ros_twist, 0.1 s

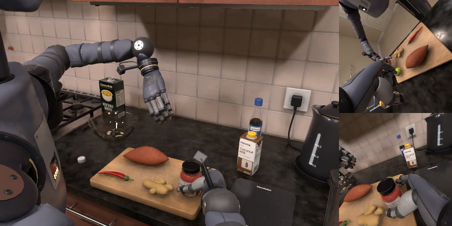R 450 92 56, -36 77 -53, 91 42 0, 70, tips 16 4 125, 24 89 126, 6 89 126, -10 40 60, -22 40 54. L 434 311 177, 50 -6 -87, 44 88 19, 61, tips 15 -9 124, 21 -84 125, 4 -85 125, -13 -85 121, -28 -87 109. Camera 196 -504 541, 28 88 -39, 95 -30 0

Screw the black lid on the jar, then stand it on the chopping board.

right_twist: {linear: {x: 0.004, y: -0.006, z: 0.009}, angular: {x: 0.00, y: 0.00, z: 0.00}}
right_gripper: {position: 0.069}
right_thumb: {thumb_x: 0.000, thumb_y: 0.000, thumb_z: 0.000}
right_index: {index_x: 0.000, index_y: 0.000, index_z: 0.000}
right_middle: {middle_x: 0.000, middle_y: 0.000, middle_z: 0.000}
right_ring: {ring_x: 0.000, ring_y: 0.000, ring_z: 0.000}
right_little: {little_x: 0.000, little_y: 0.000, little_z: 0.000}
left_twist: {linear: {x: 0.000, y: 0.000, z: 0.000}, angular: {x: 0.00, y: 0.00, z: 0.00}}
left_gripper: {position: 0.061}
left_thumb: {thumb_x: 0.000, thumb_y: 0.000, thumb_z: 0.000}
left_index: {index_x: 0.000, index_y: 0.000, index_z: 0.000}
left_middle: {middle_x: 0.000, middle_y: 0.000, middle_z: 0.000}
left_ring: {ring_x: 0.000, ring_y: 0.000, ring_z: 0.000}
left_little: {little_x: 0.000, little_y: 0.000, little_z: 0.000}
